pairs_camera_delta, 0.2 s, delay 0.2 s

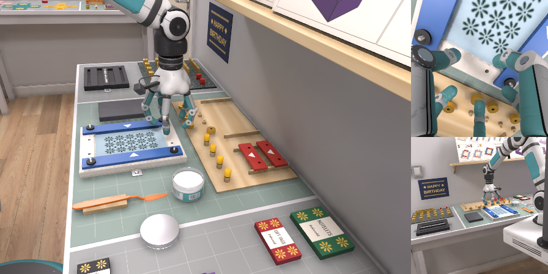R -95 -48 811, -7 83 55, 9 -54 84, 77, tips 0 -53 147, 41 -13 147, 25 35 147, -25 35 147, -41 -14 147. Base. Camera 462, 6 -84 -55

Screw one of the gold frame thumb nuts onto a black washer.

position x=+42 y=-10 z=+43 rotation rx=+1.0 ry=-13.7 rz=-9.2 grip=-30 thumb thumb_x=+0 thumb_y=+18 thumb_z=-1 index index_x=-14 index_y=+5 index_z=+0 middle middle_x=-8 middle_y=-11 middle_z=-1 ring ring_x=+8 ring_y=-11 ring_z=-1 little little_x=+17 little_y=+5 little_z=-1
